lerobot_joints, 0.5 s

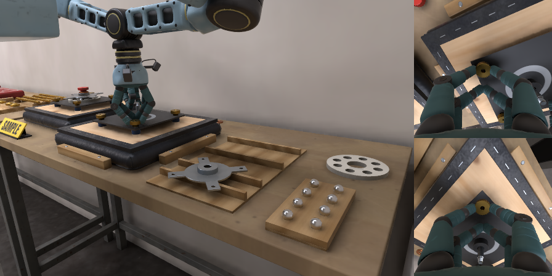R joints 66 39 -95 131 63 -88 -44, 291 -82 86, 0 0 -100, -73 68 0, 18, tips 19 -18 130, 19 17 131, -19 5 126, -19 -5 126. L joints 87 26 -108 104 -98 72 -31, 406 53 85, 0 0 -100, -37 -93 0, 18, tips 19 17 130, 19 -17 131, -19 -5 126, -19 6 126. Torso joints 741. Base. Camera -182 -669 255, 76 58 -30, 60 -80 -3
{"right_j1.pos": 65.9, "right_j2.pos": 38.7, "right_j3.pos": -94.7, "right_j4.pos": 130.6, "right_j5.pos": 62.7, "right_j6.pos": -87.8, "right_j7.pos": -43.7, "right_grip.pos": 16, "right_thumb_x.pos": 18.9, "right_thumb_y.pos": -17.6, "right_thumb_z.pos": 130.2, "right_index_x.pos": 18.6, "right_index_y.pos": 16.8, "right_index_z.pos": 130.6, "right_middle_x.pos": -18.6, "right_middle_y.pos": 5.4, "right_middle_z.pos": 126.0, "right_ring_x.pos": -18.6, "right_ring_y.pos": -5.3, "right_ring_z.pos": 125.9, "left_j1.pos": 86.5, "left_j2.pos": 26.0, "left_j3.pos": -108.1, "left_j4.pos": 104.4, "left_j5.pos": -98.2, "left_j6.pos": 71.7, "left_j7.pos": -31.4, "left_grip.pos": 16, "left_thumb_x.pos": 19.1, "left_thumb_y.pos": 17.1, "left_thumb_z.pos": 130.2, "left_index_x.pos": 18.6, "left_index_y.pos": -16.7, "left_index_z.pos": 130.6, "left_middle_x.pos": -18.6, "left_middle_y.pos": -4.8, "left_middle_z.pos": 126.5, "left_ring_x.pos": -18.6, "left_ring_y.pos": 5.8, "left_ring_z.pos": 126.5, "t1.pos": 741.2, "forward.pos": 0.0, "left.pos": 0.0, "turn_left.pos": 0.0}

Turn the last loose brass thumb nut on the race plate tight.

{"right_j1.pos": 56.6, "right_j2.pos": 44.0, "right_j3.pos": -85.9, "right_j4.pos": 132.6, "right_j5.pos": 59.4, "right_j6.pos": -91.7, "right_j7.pos": 22.2, "right_grip.pos": 3, "right_thumb_x.pos": 19.0, "right_thumb_y.pos": 2.3, "right_thumb_z.pos": 122.1, "right_index_x.pos": 18.6, "right_index_y.pos": -12.7, "right_index_z.pos": 115.6, "right_middle_x.pos": -18.6, "right_middle_y.pos": -10.1, "right_middle_z.pos": 117.3, "right_ring_x.pos": -18.6, "right_ring_y.pos": 10.1, "right_ring_z.pos": 117.2, "left_j1.pos": 88.0, "left_j2.pos": 26.9, "left_j3.pos": -109.6, "left_j4.pos": 103.5, "left_j5.pos": -97.1, "left_j6.pos": 70.8, "left_j7.pos": -79.4, "left_grip.pos": 3, "left_thumb_x.pos": 19.0, "left_thumb_y.pos": -2.4, "left_thumb_z.pos": 122.2, "left_index_x.pos": 18.6, "left_index_y.pos": 12.3, "left_index_z.pos": 115.6, "left_middle_x.pos": -18.6, "left_middle_y.pos": 11.7, "left_middle_z.pos": 117.0, "left_ring_x.pos": -18.6, "left_ring_y.pos": -11.0, "left_ring_z.pos": 117.3, "t1.pos": 741.1, "forward.pos": -0.1, "left.pos": 0.0, "turn_left.pos": 0.0}
